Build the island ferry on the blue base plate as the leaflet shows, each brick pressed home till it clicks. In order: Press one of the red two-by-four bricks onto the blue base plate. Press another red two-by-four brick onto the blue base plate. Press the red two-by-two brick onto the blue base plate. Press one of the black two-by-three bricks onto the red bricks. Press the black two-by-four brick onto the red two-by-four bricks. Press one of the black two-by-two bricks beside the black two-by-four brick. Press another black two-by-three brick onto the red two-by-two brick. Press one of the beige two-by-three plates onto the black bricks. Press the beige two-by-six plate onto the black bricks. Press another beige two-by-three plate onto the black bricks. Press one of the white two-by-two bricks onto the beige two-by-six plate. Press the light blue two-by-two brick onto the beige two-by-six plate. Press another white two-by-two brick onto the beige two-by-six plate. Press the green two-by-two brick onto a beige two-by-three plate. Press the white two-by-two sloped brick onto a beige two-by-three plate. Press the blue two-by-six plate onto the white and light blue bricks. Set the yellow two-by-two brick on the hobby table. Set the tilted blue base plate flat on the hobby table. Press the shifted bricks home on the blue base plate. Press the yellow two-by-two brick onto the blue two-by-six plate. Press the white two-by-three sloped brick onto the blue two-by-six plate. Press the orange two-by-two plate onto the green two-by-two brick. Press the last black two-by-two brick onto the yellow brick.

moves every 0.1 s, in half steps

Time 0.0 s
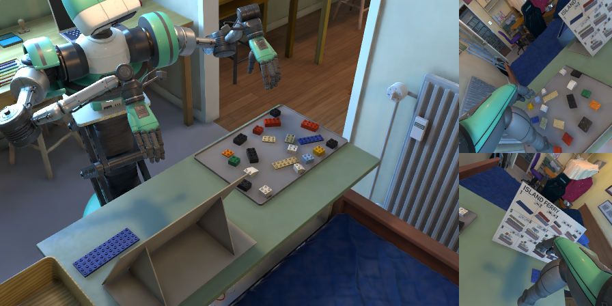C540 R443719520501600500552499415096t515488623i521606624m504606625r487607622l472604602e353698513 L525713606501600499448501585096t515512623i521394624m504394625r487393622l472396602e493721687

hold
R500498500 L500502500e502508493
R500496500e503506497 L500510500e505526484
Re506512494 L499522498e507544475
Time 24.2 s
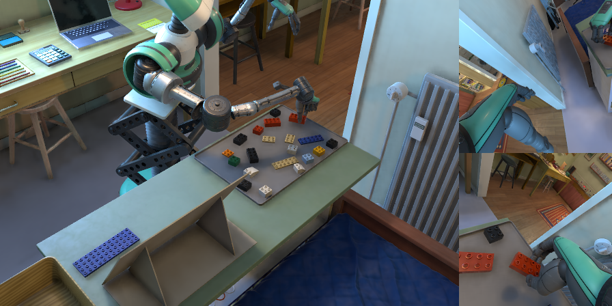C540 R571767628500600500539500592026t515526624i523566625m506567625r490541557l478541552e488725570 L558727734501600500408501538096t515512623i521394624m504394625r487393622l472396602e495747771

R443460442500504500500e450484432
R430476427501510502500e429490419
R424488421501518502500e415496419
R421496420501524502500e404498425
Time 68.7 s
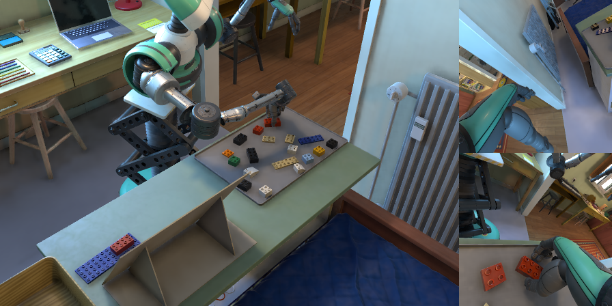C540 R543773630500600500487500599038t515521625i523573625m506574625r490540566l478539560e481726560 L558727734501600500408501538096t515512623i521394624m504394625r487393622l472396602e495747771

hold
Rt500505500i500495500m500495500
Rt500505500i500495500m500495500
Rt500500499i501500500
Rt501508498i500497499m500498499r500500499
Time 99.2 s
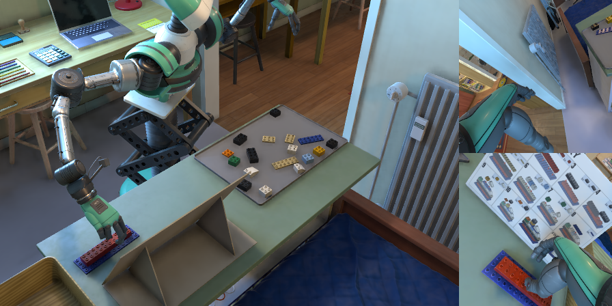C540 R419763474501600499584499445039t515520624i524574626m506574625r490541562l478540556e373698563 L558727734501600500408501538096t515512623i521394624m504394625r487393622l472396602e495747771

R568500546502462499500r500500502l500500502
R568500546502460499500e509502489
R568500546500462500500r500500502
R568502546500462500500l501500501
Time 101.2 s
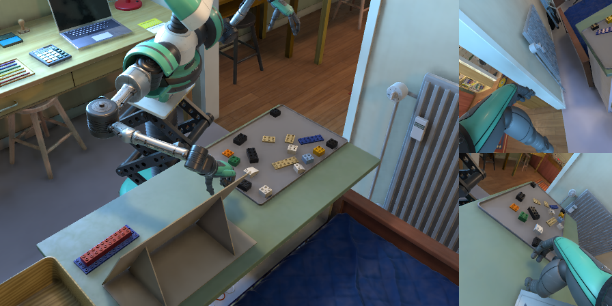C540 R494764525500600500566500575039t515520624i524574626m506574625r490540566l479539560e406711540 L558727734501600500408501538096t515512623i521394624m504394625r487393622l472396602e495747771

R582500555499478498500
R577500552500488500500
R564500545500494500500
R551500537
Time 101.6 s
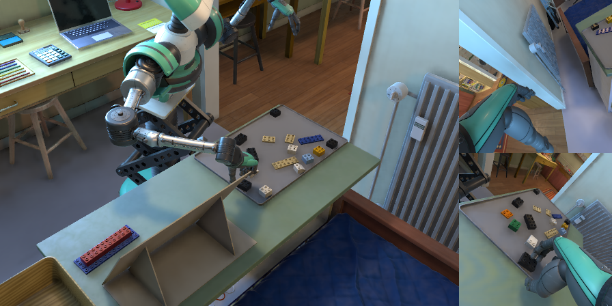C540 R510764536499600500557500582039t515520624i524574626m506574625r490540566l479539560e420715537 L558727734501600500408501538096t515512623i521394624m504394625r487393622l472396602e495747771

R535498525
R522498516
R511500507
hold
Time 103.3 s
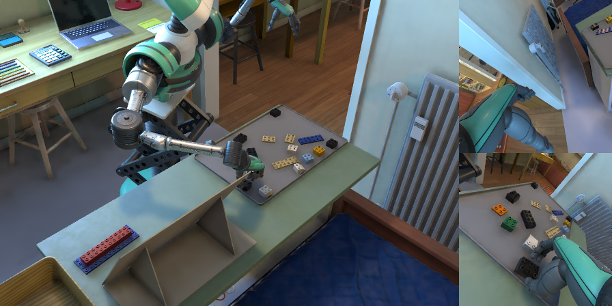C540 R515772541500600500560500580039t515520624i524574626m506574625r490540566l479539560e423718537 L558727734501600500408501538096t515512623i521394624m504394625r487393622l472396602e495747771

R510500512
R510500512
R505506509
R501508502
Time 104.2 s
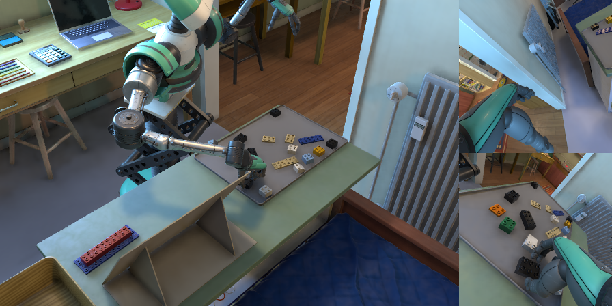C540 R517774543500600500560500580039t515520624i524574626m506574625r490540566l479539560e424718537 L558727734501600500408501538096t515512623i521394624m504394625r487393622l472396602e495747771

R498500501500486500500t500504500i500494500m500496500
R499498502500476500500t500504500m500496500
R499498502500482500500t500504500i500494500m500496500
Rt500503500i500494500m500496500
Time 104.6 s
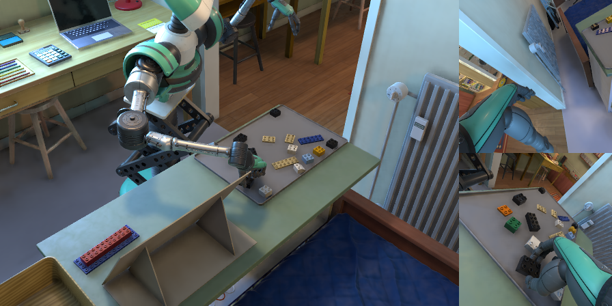C540 R516774543500600500550500587030t515523624i524567626m506569625r490540566l479539560e427718537 L558727734501600500408501538096t515512623i521394624m504394625r487393622l472396602e495747771

Rt500499500i500499499m500496500
R500500500i500500499m500496500
Rt501507499i499495499m500498500
R500500500t502522495i498488498m500494498r500500498l500501498
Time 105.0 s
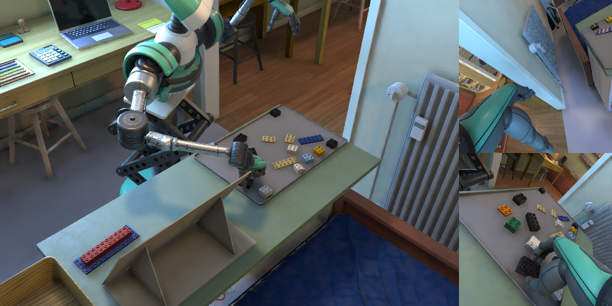C540 R516774543500600500550500587028t515523624i524565625m506567625r490540566l479539560e427718537 L558727734501600500408501538096t515512623i521394624m504394625r487393622l472396602e495747771

R500496500t503533489i498483495m499488494r500500497l501500497
R500482500t503534488i498482494m499486494l501501497
R495464497t504534487i497481493m499485493r500500497l501501497
R477448486500506500500r500500497
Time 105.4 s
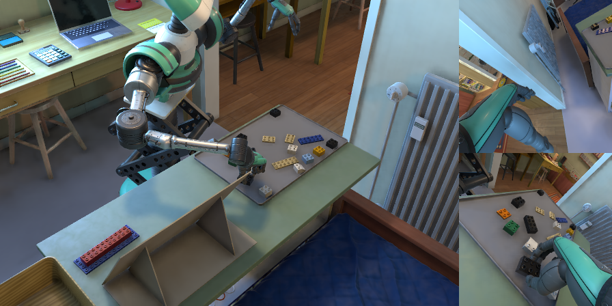C540 R516769542500600500551500586025t514525624i524565626m506566625r491540562l479540556e426718537 L558727734501600500408501538096t515512623i521394624m504394625r487393622l472396602e495747771

R456444474500512500500m499485494l500500498
R443456463500524500500i498480493r500500497l500500498
R435476459500532500500
R437488459500538500500r500501497l500501498
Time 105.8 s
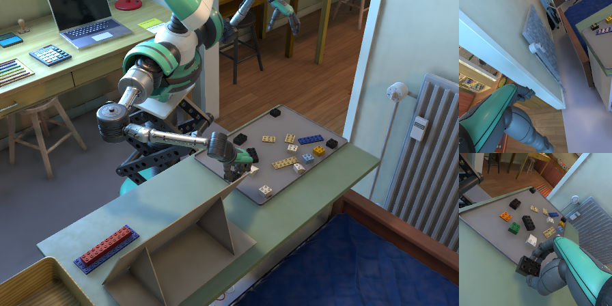C540 R503761534500600500566500575025t514525624i525565626m506566625r491540559l479540554e413713538 L558727734501600500408501538096t515512623i521394624m504394625r487393622l472396602e495747771

R440492462500538500500
R443494465501538502500
R443496465501538502500r499501498l500501498
R443498465500538500500
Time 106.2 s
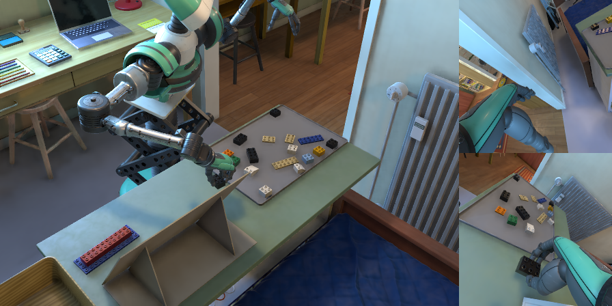C540 R491760527500600500585500553025t514525624i525565626m506566625r490541557l478541552e398708543 L558727734501600500408501538096t515512623i521394624m504394625r487393622l472396602e495747771

R443498465500538500500
R443498465500538500500r500502499
R443498465500538500500
R445496464500540500500e452486536
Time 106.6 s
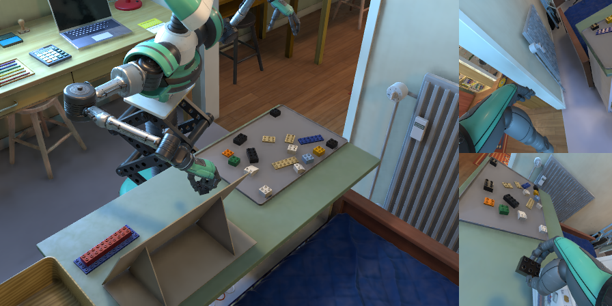C540 R478760519500600501597500526025t514525624i525565626m506566625r490543556l478542551e386703551 L558727734501600500408501538096t515512623i521394624m504394625r487393622l472396602e495747771

R445496464500540500500
R443498463500538500500
R443500463498538501500
R445496464498538501500
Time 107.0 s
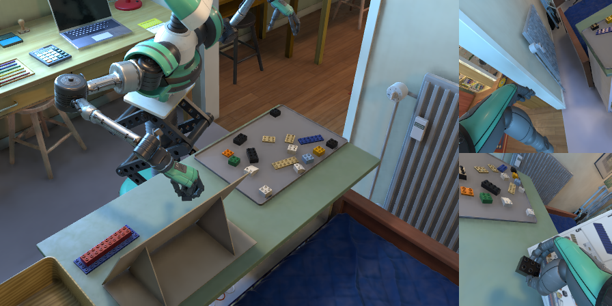C540 R466759511501600500600499497025t514525624i525565626m506566625r490543556l478542551e377699558 L558727734501600500408501538096t515512623i521394624m504394625r487393622l472396602e495747771

R443496465500538500500
R443498465500538500500
R443498465500538500500
R443498465500538500500
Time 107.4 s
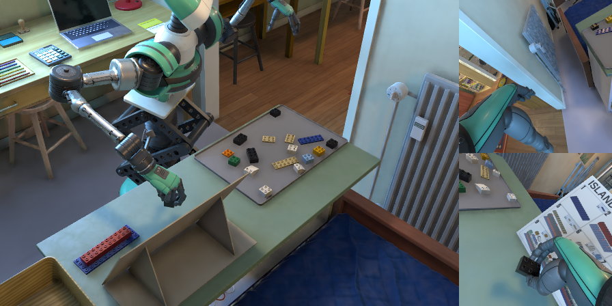C540 R454759504501600501595499469025t514525624i525565626m506566625r490543556l478542551e372695565 L558727734501600500408501538096t515512623i521394624m504394625r487393622l472396602e495747771

R443498463501538502500
R443496463499538502500
R443496465498538501500
R441498464500538500500
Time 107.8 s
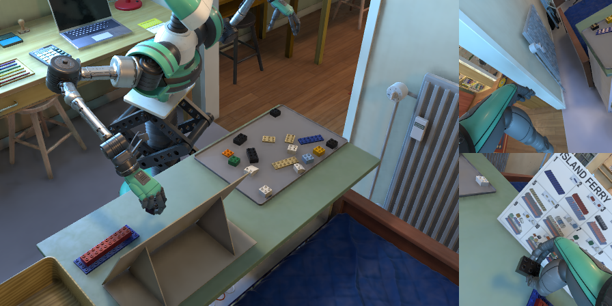C540 R442758496501600500582500443025t514525624i525565626m506566625r490543556l478542551e370691571 L558727734501600500408501538096t515512623i521394624m504394625r487393622l472396602e495747771

R438500460500538500500
R430504455498530501500
R425508452498522501500
R438516460500512500500
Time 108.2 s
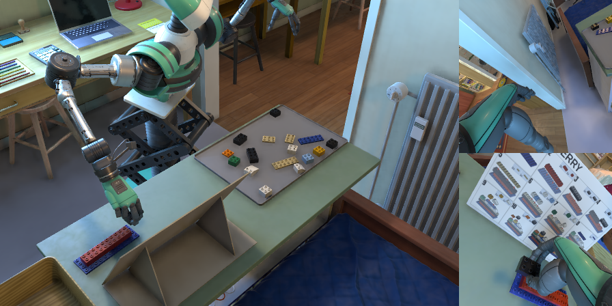C540 R427760486501600500569499427025t514525624i525565626m506566625r490543556l478542551e369689573 L558727734501600500408501538096t515512623i521394624m504394625r487393622l472396602e495747771

R456524474
R479528486
R493524496t505533487i496479492
R500512500
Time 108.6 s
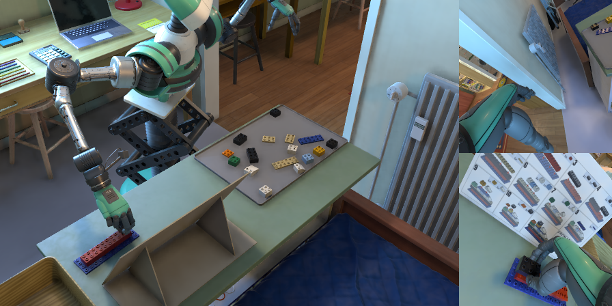C540 R422765484501600500568499427025t515525624i524565626m506566625r490543556l478542551e368693572 L558727734501600500408501538096t515512623i521394624m504394625r487393622l472396602e495747771

hold
hold
R499506502500498500500
R495512506499496498500
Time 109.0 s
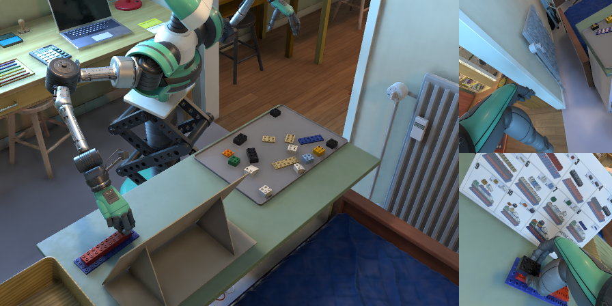C540 R422766484501600500569499428025t515525624i524565626m506566625r490543556l478542551e368693572 L558727734501600500408501538096t515512623i521394624m504394625r487393622l472396602e495747771

R495512506
R497508503
R501506502
R500506500
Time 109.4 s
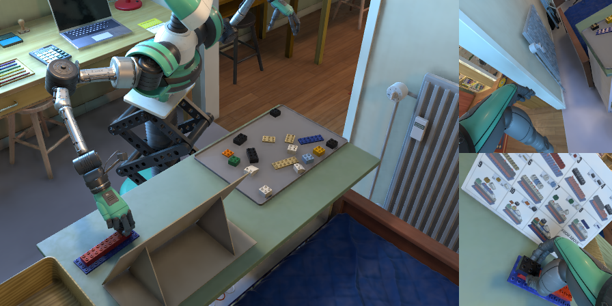C540 R422768485502600500570499428025t515525624i524565626m506566625r490543556l478542551e368695572 L558727734501600500408501538096t515512623i521394624m504394625r487393622l472396602e495747771

R500504500
Rm500486494
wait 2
R501504502t505540483i496475490m499482493
R499508502t506542481i496474489m499482492
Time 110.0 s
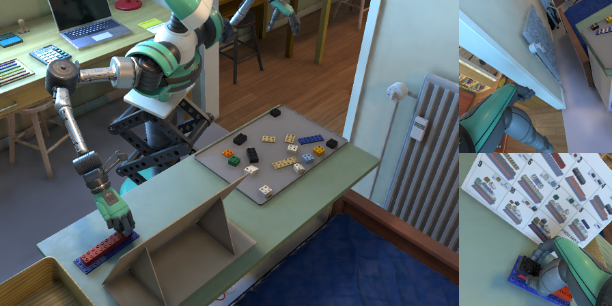C540 R422768485502600500570498428025t515525624i523565626m506566625r490543556l478542551e368695572 L558727734501600500408501538096t515512623i521394624m504394625r487393622l472396602e495747771

R499512502m499481492
R496516501
R496520501
R498520501
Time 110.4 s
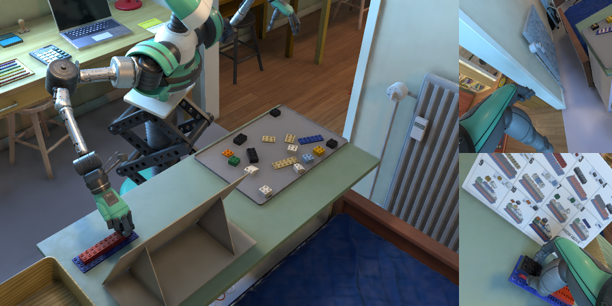C540 R422769485502600499570498428025t514525624i516565625m505566625r490543556l478542551e367695572 L558728735501600500408501538096t515512623i521394624m504394625r487393622l472396602e495747771

R499522502t506542480
R497526503
R497530503t506543480i504476491m500481491
R499504496500500500500
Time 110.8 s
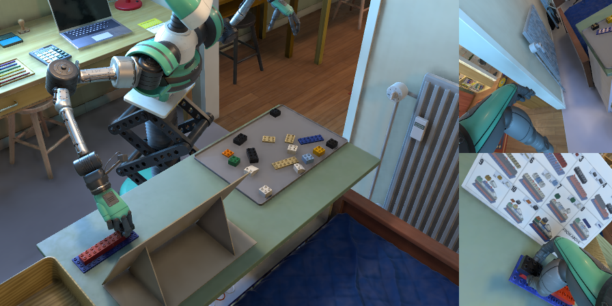C540 R422770485502600499570497428025t514526624i518565625m505566624r490543556l478542551e367696572 L558728735501600500408501538096t515512623i521394624m504394625r487393622l472396602e495747771

R499500498502500501500
hold
hold
hold
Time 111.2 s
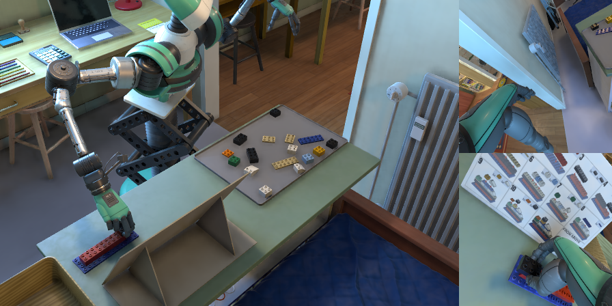C540 R422770485502600500570498428025t515525624i524565626m506565624r490543556l478542551e368695572 L558727734501600500408501538096t515512623i521394624m504394625r487393622l472396602e495747771

hold
R500500500t505539484i497478492m499483493
Rt502519495i499490497m499492497
Rt500499500i500501500m499500500
R500498500m500501500
Rt500499500i500502500m500502500
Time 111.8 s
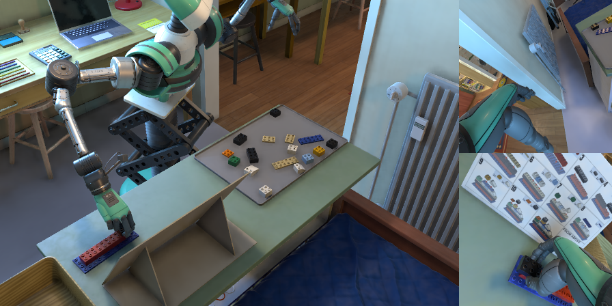C540 R422769485502600500570498428029t514522624i524566626m506567625r490543556l478542551e368695572 L558727734501600500408501538096t515512623i521394624m504394625r487393622l472396602e495747771

R500494500t500499500i500502500m501502500
R502480501t500497500i500504500m500504500
R509468508t501494499i500508499m500508500r500498504l500498504
R530468529500498500500t501496500i500507500l500499503
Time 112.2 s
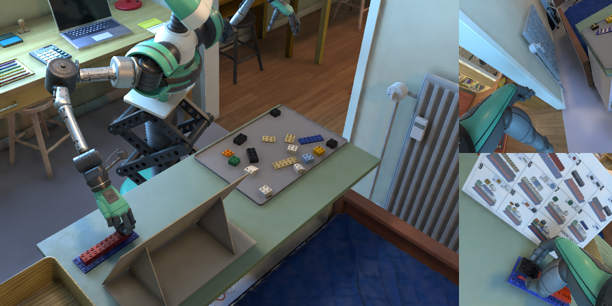C540 R422766485502600500570498428036t515520624i524571626m506571625r490543556l478541551e367694573 L558727734501600500408501538096t515512623i521394624m504394625r487393622l472396602e495747771

R553476551500496500500t500498500m500503501r500498507l501498506
R570486566500488500500t500501500i500501500r500500504
R579492574502480499500r500500503l500500503
R580498576502476499500t500501500r500500502l500500502
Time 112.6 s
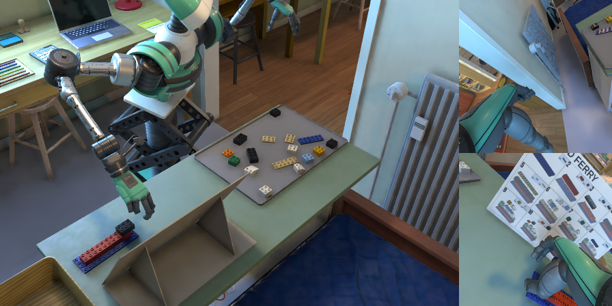C540 R436762499502600500575499434041t515518624i524575625m506575626r490541563l479539557e368687576 L558727734501600500408501538096t515512623i521394624m504394625r487393622l472396602e495747771

R580500576500472500500r500500502l500500502
R582502575500470500500r500500502
R582502575502470499500r500500502
R580502576502470499500l500500501
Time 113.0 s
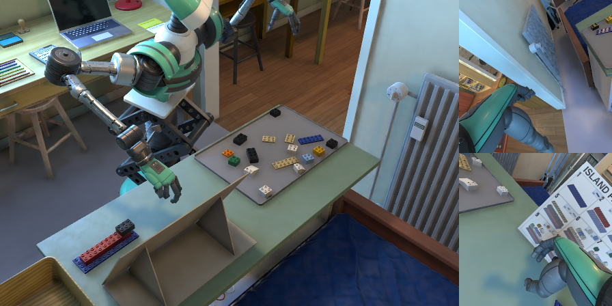C540 R454762515501600500588499452041t515519624i524575625m506574626r490541565l479539559e370686574 L558727734501600500408501538096t515512623i521394624m504394625r487393622l472396602e495747771

R580502576500470500500r500499501
R580502576500470500500
R582502575502470499500
R582502575502470499500
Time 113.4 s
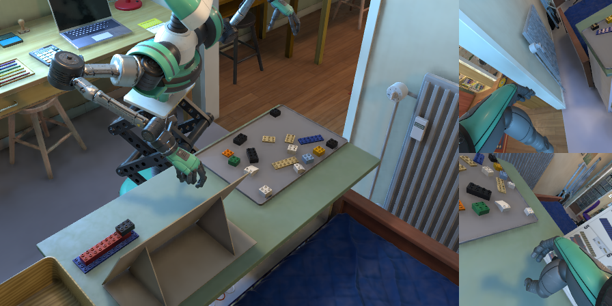C540 R471763531501600500596499473041t515519624i524575625m506574626r490540566l478539560e375686567 L558727734501600500408501538096t515512623i521394624m504394625r487393622l472396602e495747771

R580502576500470500500
R580502576500470500500
R582502575500470500500
R582502575500470500500
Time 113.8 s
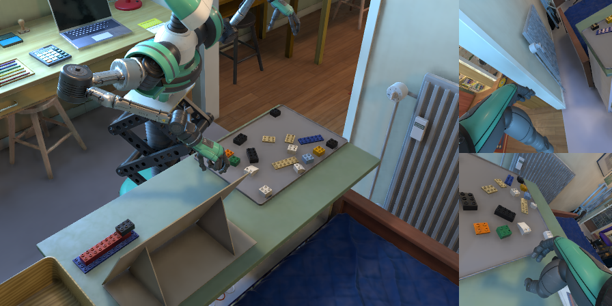C540 R489763548500600500600500495041t515519624i524575625m506574626r490540566l478539560e385691554 L558727734501600500408501538096t515512623i521394624m504394625r487393622l472396602e495747771

R580502576500470500500
R580502576500472500500 L500500500
R579500574499476498500
R576500571501484498500
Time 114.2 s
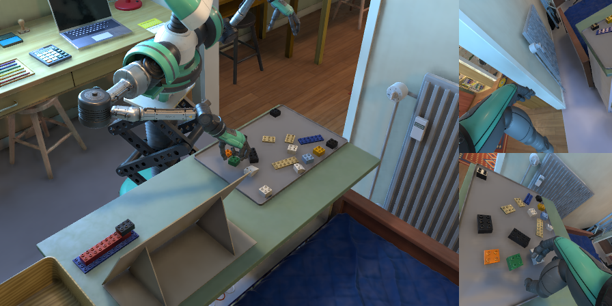C540 R506764564499600499599501516041t515519624i524575625m506574626r490540566l478539560e401705542 L558727734501600500408501538096t515512623i521394624m504394625r487393622l472396602e495747771

R568500565501492498500
R556500554500496500500
R544500543
R533500532
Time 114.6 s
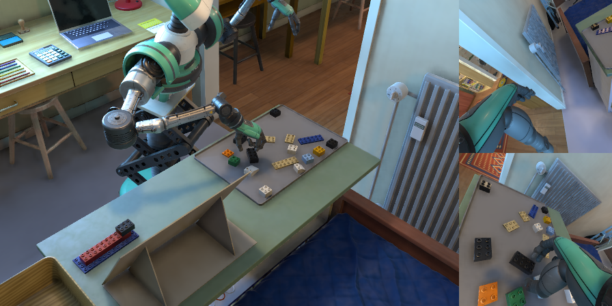C540 R519764576499600500598501520041t515519624i524575625m506574626r490540566l478539560e417720538 L558727734501600500408501538096t515512623i521394624m504394625r487393622l472396602e495747771

R521500521
R509500510
hold
hold
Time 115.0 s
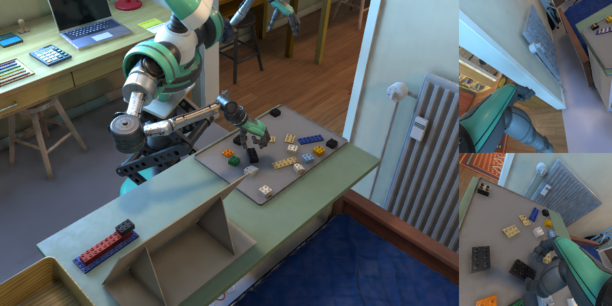C540 R522764579500600500598500520041t515519624i524575625m506574626r490540566l478539560e422723538 L558727734501600500408501538096t515512623i521394624m504394625r487393622l472396602e495747771

R500514500
R501528502
R501536502
R500536500499502498500
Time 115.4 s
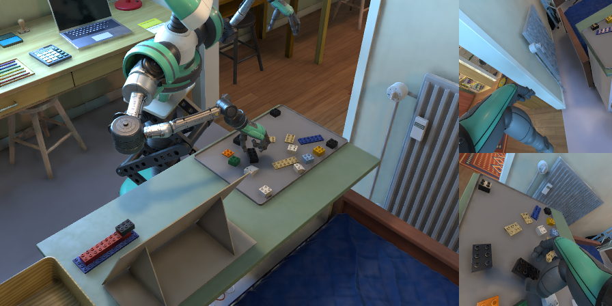C540 R522769579500600500598500520041t515519624i524575625m506574626r490540566l478539560e422724538 L558727734501600500408501538096t515512623i521394624m504394625r487393622l472396602e495747771

R500530500
R498518501t500502500i500498500m500496499
R500508500t500505500i500495500m500494499
R500504500m500494500
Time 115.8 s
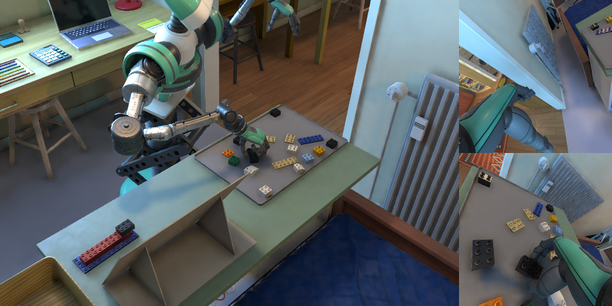C540 R522774579500600499598500519037t515520624i524573625m506571625r490540566l478539560e421725538 L558727734501600500408501538096t515512623i521394624m504394625r487393622l472396602e495747771

R500502500t500504500i500495500m500496500
Rt500504500i500495500m500496500
Ri500495500m500495500
Rt500499500i500495500m499500500
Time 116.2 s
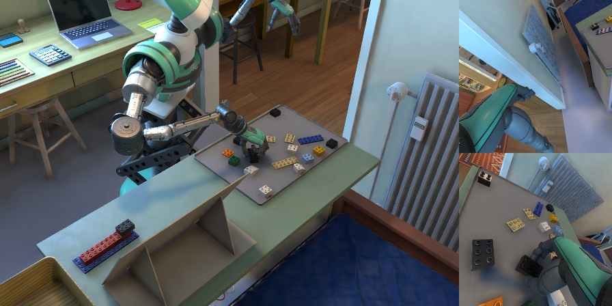C540 R522774579500600500598500519029t515523624i524567625m506567626r490540566l478539560e421725538 L558727734501600500408501538096t515512623i521394624m504394625r487393622l472396602e495747771

Rt501512498i499495499m500495498r500500499l501500499
Rt502525493i498490497m499490496r500500497l501500497
R500496500t504535487i498486495m500485493
R500482500r500500497
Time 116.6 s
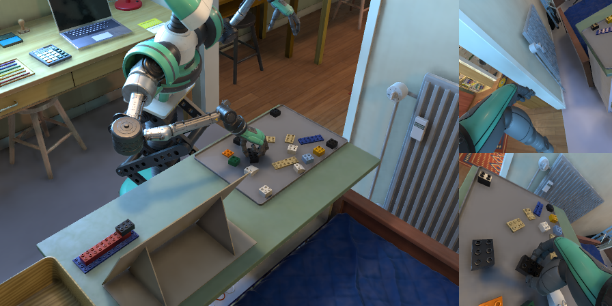C540 R522774579500600500598500519026t515526624i523566625m506566625r490540564l479539557e421725538 L558727734501600500408501538096t515512623i521394624m504394625r487393622l472396602e495747771

R497464497t503533487i498482494m499483493r500500497l500500498
R483450484t503532488l501500498
R465446467500502500500m499482493r500500497l501501498
R444456446500506500500r500500497l500501498
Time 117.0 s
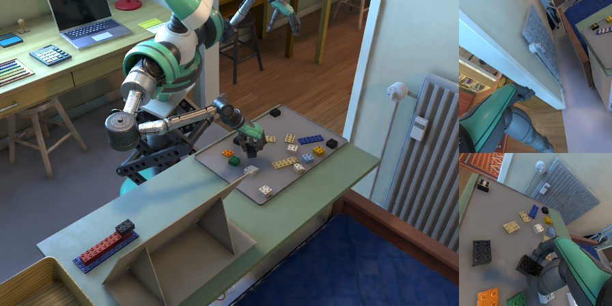C540 R518764575501600499598500518025t515526624i524566625m506566625r491540561l479540555e416719538 L558728734501600500408501538096t515512623i521394624m504394625r487393622l472396602e495747771

R429472432501512502500
R421486426502518501500t503533487r500501497l500500498e400408537
R420492424502522499500e406414550
R420496424500524500500l500501498e415426557
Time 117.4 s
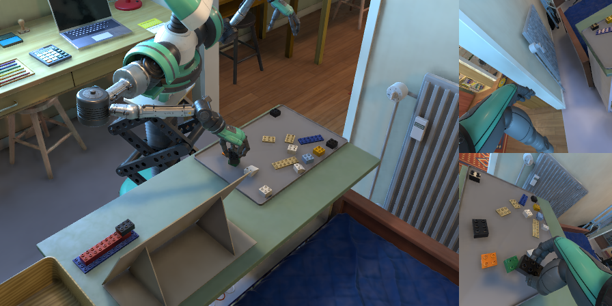C540 R502760560501600500600499506025t515526624i524566625m507566625r491541557l479540553e395700545 L558728734501600500408501538096t515512623i521394624m504394625r487393622l472396602e495747771

R420496424499524502500
R420498424501524502500r499501499
R422498422500526500500
R420498424500526500500
